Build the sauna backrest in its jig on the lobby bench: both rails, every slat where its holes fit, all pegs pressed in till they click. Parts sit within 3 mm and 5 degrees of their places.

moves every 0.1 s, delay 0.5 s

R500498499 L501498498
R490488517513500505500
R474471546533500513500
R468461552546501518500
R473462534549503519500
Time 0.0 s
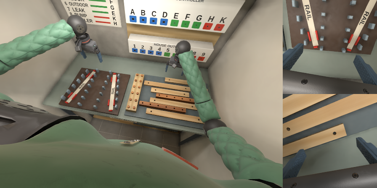C559 R562664400500600500405500531110e600655288 L419630399500600500405500532110e326582314

R486464513549505518500 L500498498
R498460499548507516500
R510455488546509512500
R519454479544510510500
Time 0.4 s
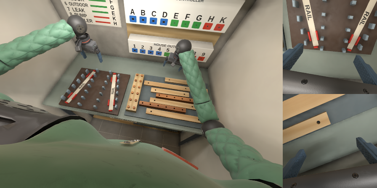C559 R553655415486592536407475527110e595659285 L419630399500600499405500532110e326582314

R525455471541511507500
R530458463539512505500
R531461456537512503500
R532464449535512502500
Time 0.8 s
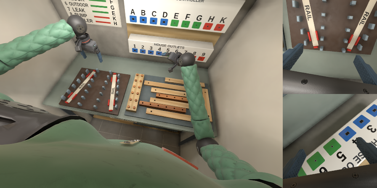C558 R551640417476547585417444508110e588672261 L420630399500600500405500532110e326582315

R531467444532512500500
R530471439531512499500
R528474435530512498500
R526476432529512497500
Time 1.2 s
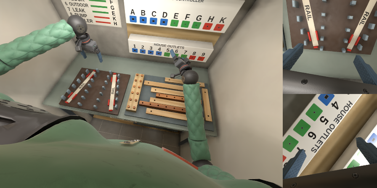C558 R562623404489494599421439488110e578680235 L420630400500600499405500532110e326582315

R522479430527511497500
R519482427527511496500
R515484426526511495500
R512486424525511494500
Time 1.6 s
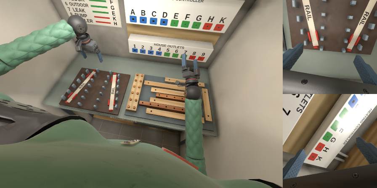C558 R574611380503454589418448476110e567683214 L420630400500600500405500532110e327583316

R508487423525510494500
R505490421525510493500
R501492421524510493500e482491468
R498493420523509493500e482490468
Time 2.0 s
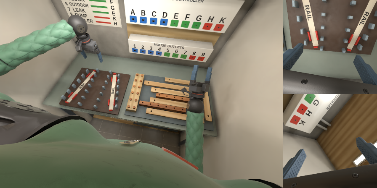C558 R581604352511425565411463473110e559681196 L420630400500600499405500532110e327583316

R494495420523508492500e485489468
R492496420523508491500e488488469
R490499425522508491500
R489500428521507491500
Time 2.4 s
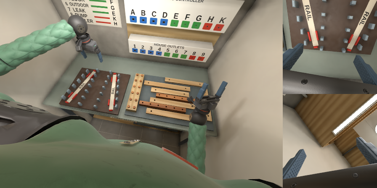C558 R583599322510407536405481476110e554677181 L420630401500600500405500532110e327583316

R489501438518505492500
R490501449515504494500
R492501462511503495500
R495501475508502497500
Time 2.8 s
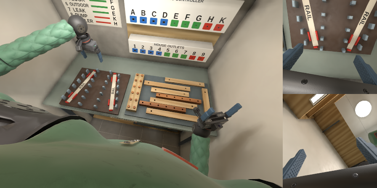C558 R580598290501400507401498484110e548672166 L420630401500600500405500532110e327583317

R498500486505501498500
R499500493
hold
R501499498
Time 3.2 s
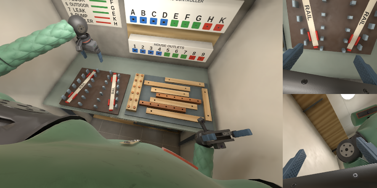C558 R575599270491401487401510491110e546667157 L420630401500600500405500532110e327584317

hold
hold
hold
R501499497
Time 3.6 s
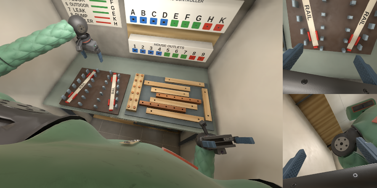C558 R574599267489402483401512492110e546666155 L420630401500600499405500532110e327584317

R502499497
hold
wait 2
B498497504
B490488515
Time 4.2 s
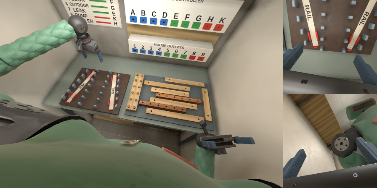C558 R574599266489402483401512492110e546666155 L420630401500600499405500532110e327584317

R501499497 B481476530
B475467541
B474466543
B478471535
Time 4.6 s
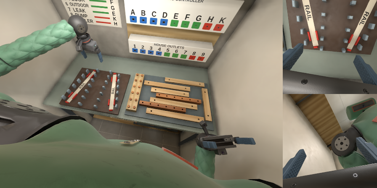C558 R575599266489402483401512492110e547666155 L420630401500600499405500532110e327584317

B488484519
hold
hold
hold
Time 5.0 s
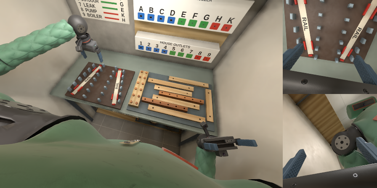C558 R575598265489402483401512492110e547665153 L421630399500600500405500532110e327583316

hold
hold
hold
hold
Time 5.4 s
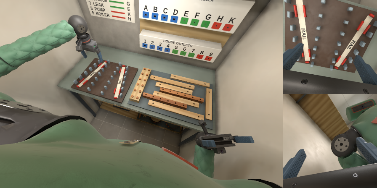C558 R574599268489402483401512492110e545667158 L419631403500600499405500532110e327585319

hold
hold
hold
L507500495500503500460
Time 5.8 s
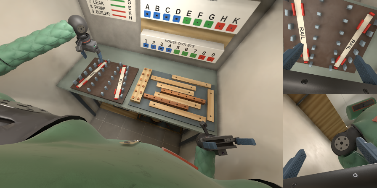C558 R575599265489402483401512492110e547666154 L420630400500600500405500532110e327583317

L517502490500506500460
L532507485501511500460
L543512482501516500460
L554516479500520500470
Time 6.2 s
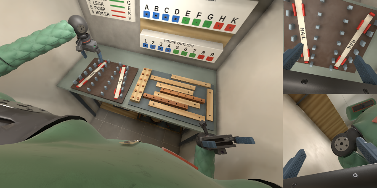C558 R574599267489402483401512492110e546666155 L420631401500600499405500532110e327584317

L557518478500521500500
L559518476500521500500
L559518475500522500500
L561518474500523500500
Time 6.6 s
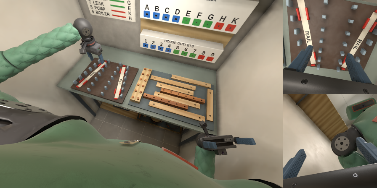C558 R575599266489402483401512492110e546666155 L431634396500600500411500546062e332593321

L561518474500522500500
L560518475500522500500
L560518476500522500500
L559518476500522500500
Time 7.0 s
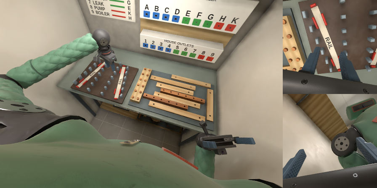C558 R574599266489402483401512492110e546666155 L454642387500600500429500570042e346609329

L560519475500522499500
L560518476500522499500
L559517476500522499500
L560518475500522500500
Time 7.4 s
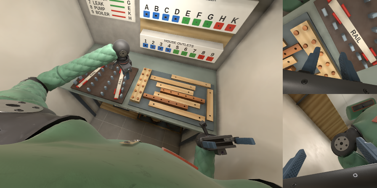C558 R574599266489402483401512492110e546666155 L479650377499600500455500589042e364623338

L561519475500522500500
L559518476500522500500
L558518476500522499500
L554521477500520499500e545499519
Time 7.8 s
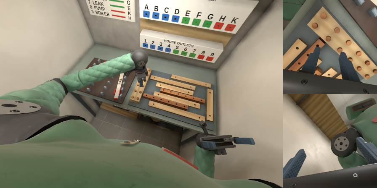C558 R574599266489402483401512492110e545666155 L503658368500600500485500599042e384633344

L545523481501516499500e536495518
L527522489501510499500
L511519494500504499500
L501510498
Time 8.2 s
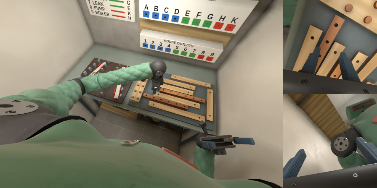C558 R573599266489402483401512492110e545666155 L527666358499600499517501599042e406640350

L499503499500500500500
hold
hold
hold
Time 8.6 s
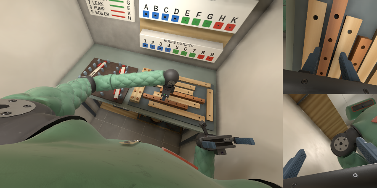C558 R573599266489402483401512492110e544666155 L539676353500600500532500595042e415639354

hold
hold
L499497498
hold
hold
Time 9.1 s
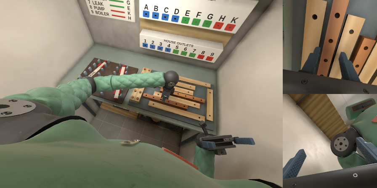C558 R573599266489402483401512492110e544666155 L540677353500600500532500595042e415639353

hold
L500504499
L500510498
L500517498500501500500
L500521498
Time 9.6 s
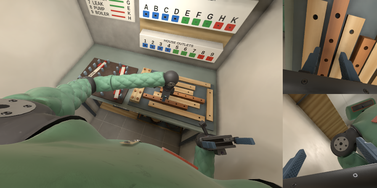C558 R573598266489402483401512492110e545666155 L540676353500600500532500595042e415639353

L500519498
L500514499
L500506500
hold
L500499499
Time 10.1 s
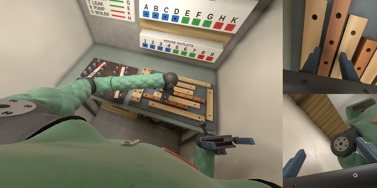C558 R573598266489402483401512492110e545666155 L540681352500600500533500594042e415641352

hold
L500499499500500500460
L500499499500500500460
L500498499500500500460
